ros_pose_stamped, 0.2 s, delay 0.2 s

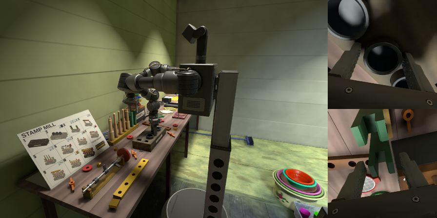R 636 -169 158, 1 -21 -98, 100 2 0, 54. L 363 0 73, 0 0 -100, 65 -76 0, 66. Base. Camera -98 996 591, 34 -89 -29, -93 -36 1
right_pose: {position: {x: 0.6356, y: -0.1691, z: 0.1584}, orientation: {x: 0.698, y: 0.709, z: -0.073, w: 0.076}}
right_gripper: {position: 0.0539}
left_pose: {position: {x: 0.3633, y: 0.0002, z: 0.0725}, orientation: {x: -0.938, y: -0.348, z: 0.000, w: 0.000}}
left_gripper: {position: 0.0659}
base: {forward: 0.0000, left: 0.0000, turn_left: 0.000}

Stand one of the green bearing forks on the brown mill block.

right_pose: {position: {x: 0.6352, y: -0.1686, z: 0.1600}, orientation: {x: 0.698, y: 0.709, z: -0.072, w: 0.076}}
right_gripper: {position: 0.0215}
left_pose: {position: {x: 0.3633, y: 0.0000, z: 0.0733}, orientation: {x: -0.937, y: -0.348, z: 0.000, w: 0.000}}
